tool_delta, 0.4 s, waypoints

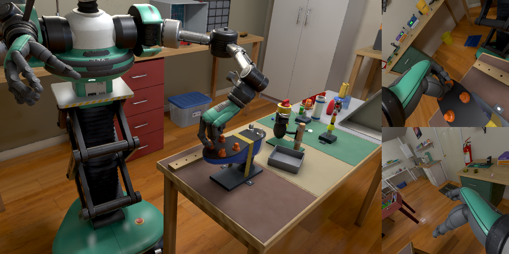R -253 205 556, 81 54 -25, -26 -6 -96, 96, tips 15 -12 123, 21 106 124, 4 106 125, -13 107 122, -28 104 102. L 84 447 766, -1 100 0, 94 1 34, 4, tips 19 -38 123, 23 -57 125, 5 -57 124, -10 -42 56, -22 -42 51. Base. Camera 614, 2 46 89, 100 -5 0

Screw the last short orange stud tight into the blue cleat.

R499499499500500500500 L501498500499500572496t498477490i498512495m500509496r500500500l500500500 B500500500
